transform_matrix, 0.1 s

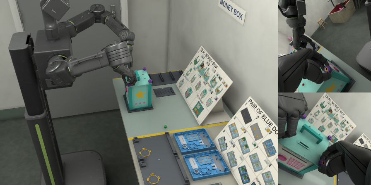R 414 -72 186, 0 0 -100, 99 -13 0, 13, tips 11 26 104, 19 52 105, 5 52 105, -8 34 48, -18 34 43. L 415 66 186, 0 0 -100, 24 97 0, 13, tips 12 -27 104, 20 -54 105, 5 -51 105, -8 -34 48, -18 -34 44. Base. Camera 198 -1426 1092, 16 80 -58, 98 -21 -2
right matrix: 0.126 0.992 -0.004 0.414 0.992 -0.126 -0.004 -0.072 -0.004 -0.003 -1.000 0.186; gripper: 0.013; thumb: 0.011 0.026 0.104; index: 0.019 0.052 0.105; middle: 0.005 0.052 0.105; ring: -0.008 0.034 0.048; little: -0.018 0.034 0.043
left matrix: -0.972 0.236 -0.001 0.415 0.236 0.972 0.000 0.066 0.001 0.000 -1.000 0.186; gripper: 0.013; thumb: 0.012 -0.027 0.104; index: 0.020 -0.054 0.105; middle: 0.005 -0.051 0.105; ring: -0.008 -0.034 0.048; little: -0.018 -0.034 0.044
base: 0.000 0.000 0.000

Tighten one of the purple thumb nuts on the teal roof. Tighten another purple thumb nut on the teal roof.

right matrix: 0.057 0.998 -0.005 0.414 0.998 -0.057 -0.004 -0.072 -0.004 -0.004 -1.000 0.190; gripper: 0.014; thumb: 0.011 0.025 0.104; middle: 0.005 0.053 0.105; ring: -0.008 0.033 0.049; little: -0.018 0.033 0.045
left matrix: -0.986 0.167 -0.002 0.414 0.167 0.986 0.000 0.067 0.002 0.000 -1.000 0.191; gripper: 0.014; thumb: 0.012 -0.026 0.104; index: 0.020 -0.055 0.105; middle: 0.005 -0.052 0.105; ring: -0.008 -0.034 0.049; little: -0.017 -0.033 0.044
